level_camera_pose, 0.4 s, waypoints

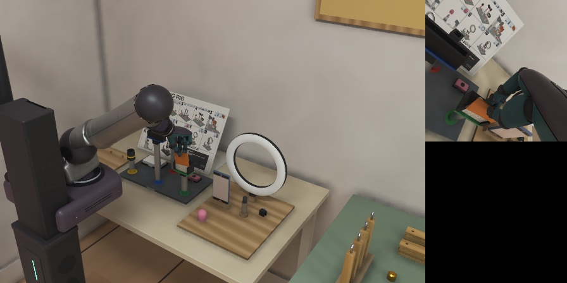R -102 833 1464, 18 98 1, 56 -12 82, 0, tips 16 38 124, 24 50 126, 7 51 126, -10 43 56, -22 42 51. Base. Camera 1781, 1 47 88, 100 -2 0
R474708616518598501556488582000t500500500i500500500m500500500r500500500l500500500 B500500500

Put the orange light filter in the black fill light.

R474709617515599503557489582000t503519493i498495498m498490495r500500501l501499501
